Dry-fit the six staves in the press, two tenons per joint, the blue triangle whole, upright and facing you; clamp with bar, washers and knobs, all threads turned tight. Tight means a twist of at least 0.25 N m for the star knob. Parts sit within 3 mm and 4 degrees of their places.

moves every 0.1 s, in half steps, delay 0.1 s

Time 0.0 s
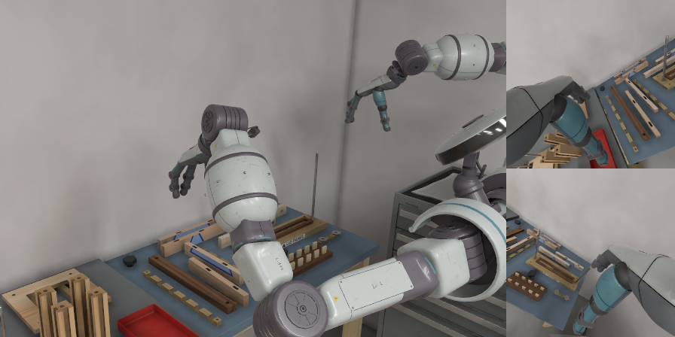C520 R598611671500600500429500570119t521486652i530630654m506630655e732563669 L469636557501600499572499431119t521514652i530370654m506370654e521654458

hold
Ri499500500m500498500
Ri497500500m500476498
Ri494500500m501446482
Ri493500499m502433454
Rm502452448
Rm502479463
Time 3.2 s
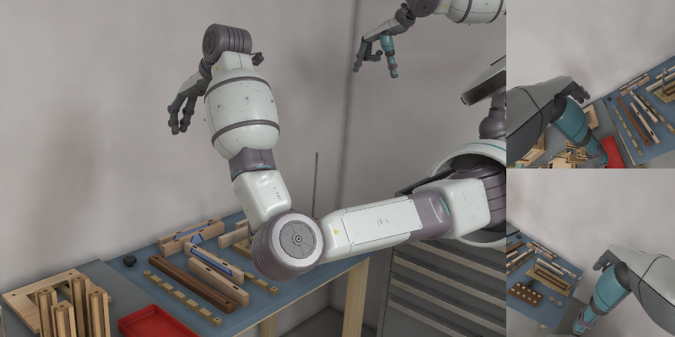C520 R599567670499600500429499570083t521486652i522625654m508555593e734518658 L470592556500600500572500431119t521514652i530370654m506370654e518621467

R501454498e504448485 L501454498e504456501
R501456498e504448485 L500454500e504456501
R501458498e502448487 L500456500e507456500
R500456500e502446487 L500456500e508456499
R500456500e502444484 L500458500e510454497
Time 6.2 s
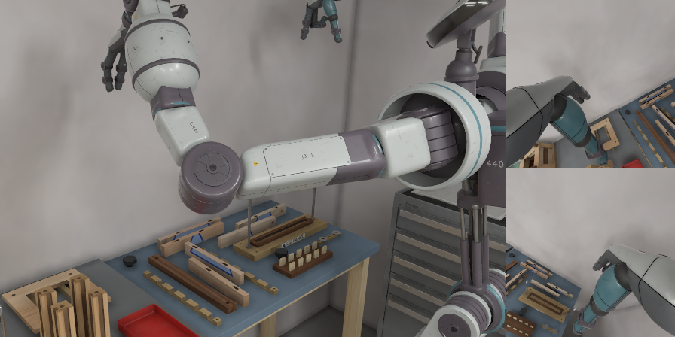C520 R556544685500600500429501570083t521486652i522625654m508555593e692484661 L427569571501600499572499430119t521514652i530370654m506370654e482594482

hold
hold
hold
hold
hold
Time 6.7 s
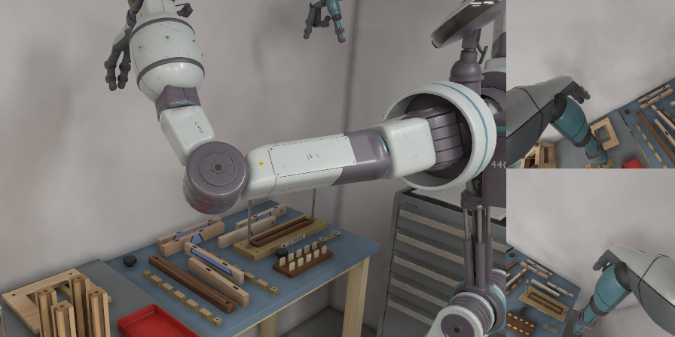C520 R558544684500600500429500570083t521486652i522625654m508555593e692484661 L428569571501600499572499430119t521514652i530370654m506370654e483594482

hold
hold
hold
hold
hold
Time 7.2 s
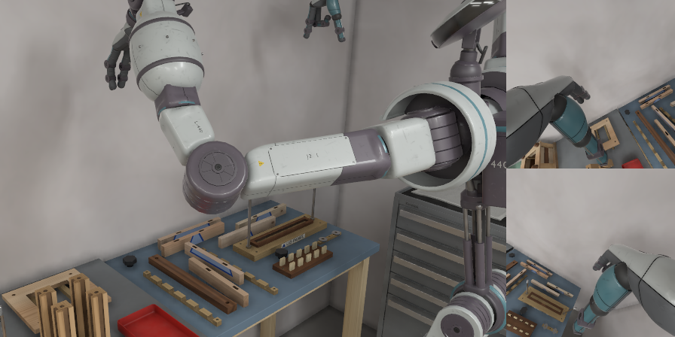C520 R558543684500600500429500570083t521486652i522625654m508555593e692484661 L429568570500600500572499430119t521514652i530370654m506370654e483594482

R499500502499500502500
R504498501496502502500
R510496500495504504500
R512496501494504505500
R510496503492504507500
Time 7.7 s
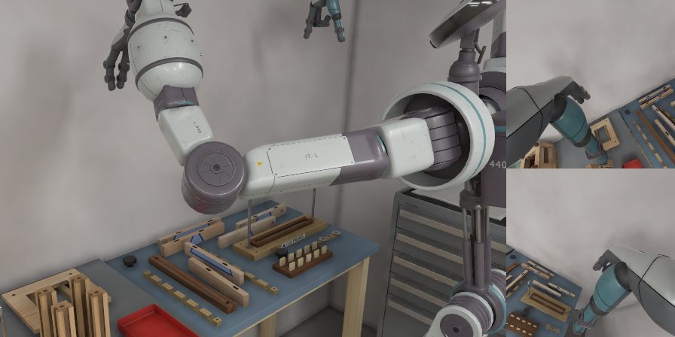C520 R559543684498600497430501572083t521486652i522625654m508555593e693485661 L428568571501600500572499430119t521514652i530370654m506370654e483594482

R510498503491504506500
R510498503490504507500
R512496504488506509500
R516494502487506510500e529512504
R519492502486506512500
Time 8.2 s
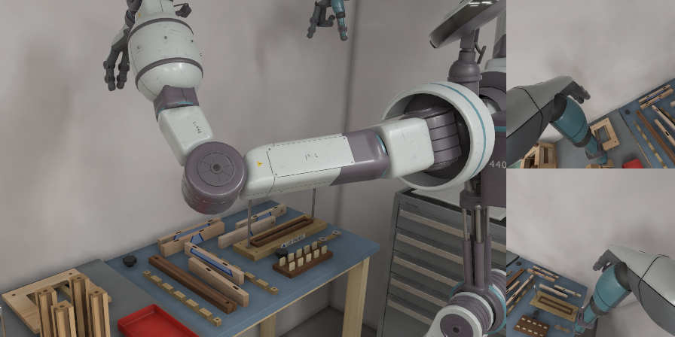C520 R561542685491599488433503574083t521486652i522625654m508555593e699488664 L428569571501600499572499430119t521514652i530370654m506370654e483594482

R520492503483508512500
R519494504480508513500
R519494504480508513500
R519492504479510514500e541526508
R520492503478510516500e542528507
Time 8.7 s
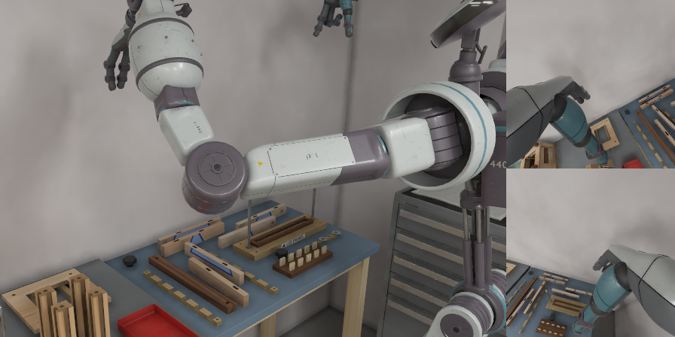C520 R566540685478594473438508578083t521486652i522625654m508555593e708494667 L428568571501600500572499430119t521514652i530370654m506370654e483594482

R524490501478510516500e543534512
R524488501475510516500e545538516
R526488502474510518500e546540515
R525492504471510518500e545546516
R525490504468510519500e547550518
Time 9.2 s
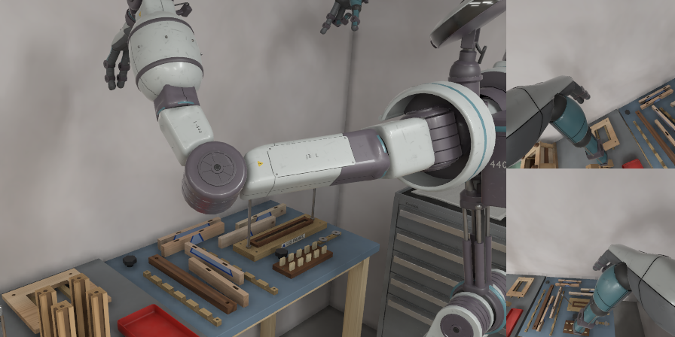C520 R571537684461581457444516581083t521486652i522625654m508555593e720503670 L428568570501600500572499430119t521514652i530370654m506370654e483594482

R524486501468508519500e547554518
R526484502467508520500e547556518
R526486502466510519500
R527482500464510521500
R527486500462508521500
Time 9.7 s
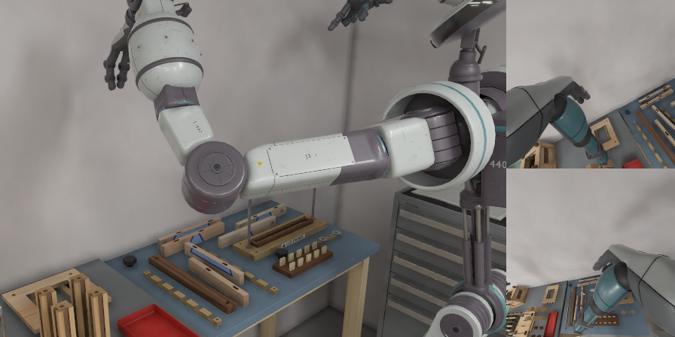C520 R577532684444557440447530579083t521486652i522625654m508555593e732517675 L428568571500600500572499430119t521514652i530370654m506370654e483594482

R528486503462506521500e540574517
R528482503459506522500e536574515
R528482503457506520500e535578516
R529480502456504522500e532582517
R529482504456502522500
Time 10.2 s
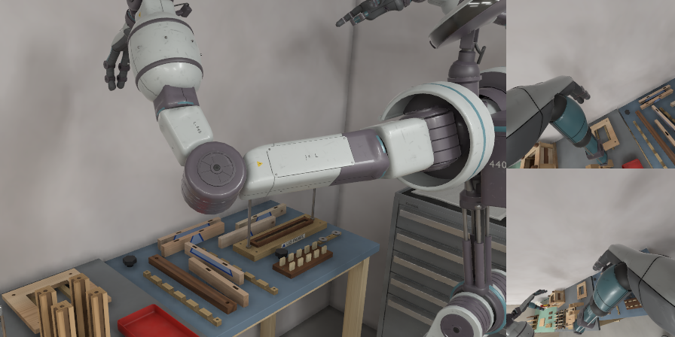C520 R584526684432520429444547568083t521486652i522625654m508555593e742536679 L428568571500600500572499430119t521514652i530370654m506370654e483594482

R528484506454502521500
R527482508449502522500
R526482512444500521500e515592514
R524482518439500522500e512592511
R519480524429502522500e504596511
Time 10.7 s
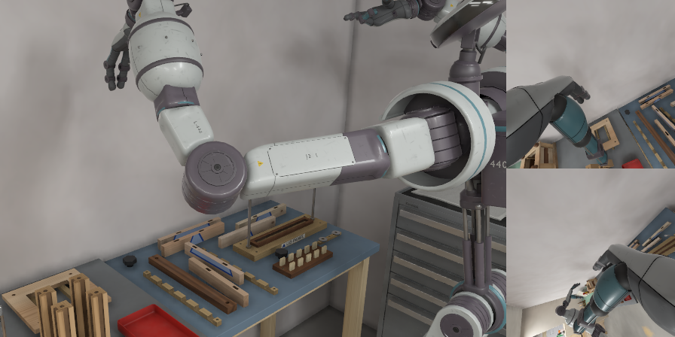C520 R591520686431474432434562543083t521486652i522625654m508555593e748560683 L428569571501600499572499430119t521514652i530370654m506370654e483594482

R510486530421502518500
R500494537420500513500
R492500541424500508500e493550510
R485506544426500505500e489544512 Le496504505
R480514543426500505500e486542512
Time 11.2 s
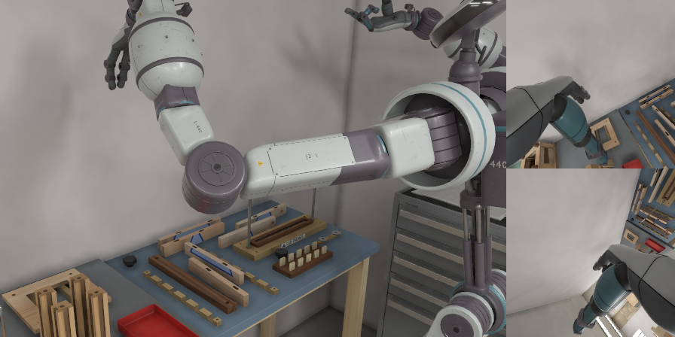C520 R592516697436430468427568498083t521486652i522625654m508555593e748579686 L428569571501600499572499430119t521514652i530370654m506370654e483594482

R476512545419498504500e482534514
R471534548413496502500
R466542545417496500500
R465540536424496501500
R464540531427494500500
